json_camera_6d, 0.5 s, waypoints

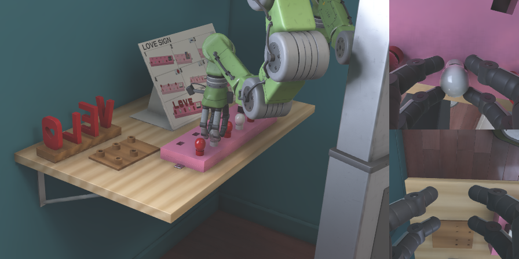R 415 -207 1918, -4 92 40, -49 33 -81, 30, tips 18 -23 146, 18 23 147, -18 23 146, -18 -23 147. L 57 11 1637, -4 92 40, 37 -36 86, 20, tips 21 18 146, 18 -18 147, -18 -17 147, -18 18 147. Base. Camera 732, 4 -92 -40
{"right": {"position": [0.415, -0.207, 1.918], "rotation": [0.870, 0.226, -0.437, -0.491, 0.332, -0.805], "gripper": 0.030, "thumb": [0.018, -0.023, 0.146], "index": [0.018, 0.023, 0.147], "middle": [-0.018, 0.023, 0.146], "ring": [-0.018, -0.023, 0.147]}, "left": {"position": [0.057, 0.011, 1.637], "rotation": [-0.930, -0.176, 0.324, 0.367, -0.355, 0.860], "gripper": 0.020, "thumb": [0.021, 0.018, 0.146], "index": [0.018, -0.018, 0.147], "middle": [-0.018, -0.017, 0.147], "ring": [-0.018, 0.018, 0.147]}, "base": [0.000, 0.000, 0.000]}

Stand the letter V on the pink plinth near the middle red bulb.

{"right": {"position": [0.416, -0.207, 1.919], "rotation": [0.872, 0.227, -0.434, -0.488, 0.330, -0.808], "gripper": 0.030, "thumb": [0.018, -0.023, 0.146], "index": [0.018, 0.022, 0.147], "middle": [-0.018, 0.023, 0.146], "ring": [-0.018, -0.024, 0.146]}, "left": {"position": [0.058, 0.011, 1.638], "rotation": [-0.928, -0.177, 0.327, 0.370, -0.353, 0.859], "gripper": 0.024, "thumb": [0.018, 0.020, 0.147], "index": [0.018, -0.020, 0.147], "middle": [-0.018, -0.020, 0.147], "ring": [-0.018, 0.019, 0.147]}, "base": [0.000, 0.000, 0.000]}
